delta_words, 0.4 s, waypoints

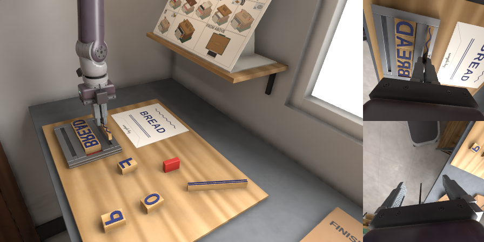R -213 227 70, 0 100 0, 41 0 91, 94. L -227 443 672, 0 100 -1, 83 1 55, 9. Base. Camera 514, 3 54 84, 100 -6 0

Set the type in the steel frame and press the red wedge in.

R right 1 tipaway 0 L left 1 down 3 close 9 B500500500
